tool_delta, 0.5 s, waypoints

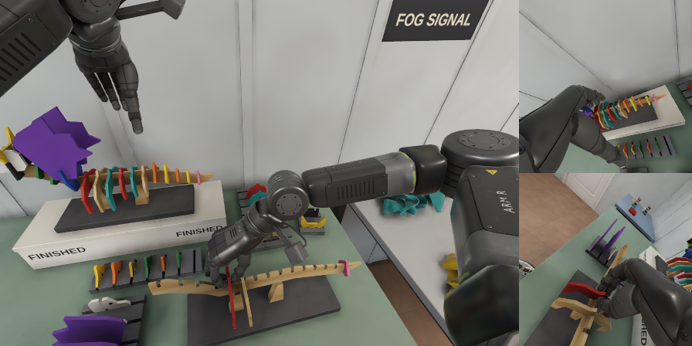R -57 466 267, -6 100 -3, -96 -6 -27, 6, tips 15 37 124, 24 58 125, 6 57 125, -10 43 56, -22 42 51. L -228 176 417, 0 100 0, 46 0 -89, 96, tips 15 12 123, 21 -106 124, 4 -106 125, -13 -107 122, -28 -104 102. Base. Head -27 35. Camera 1418, 1 59 81, 100 -1 0

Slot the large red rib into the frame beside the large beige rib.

R499512472500498503506t500497501i500502500m500503500r500499504l500499504 L500500500 B500500500
